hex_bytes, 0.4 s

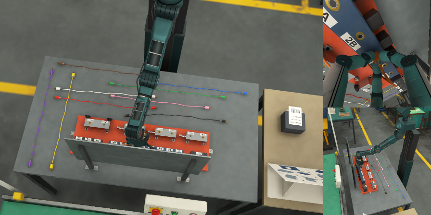R -43 1832 532, -30 94 -13, -87 -33 -38, 8, tips 0 -12 151, 11 6 151, -11 6 152. Base. Camera 1927, 6 92 38, 100 -6 0

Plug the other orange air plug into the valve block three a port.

80B81A78C800800800DE7800800800800800800800800800800800800
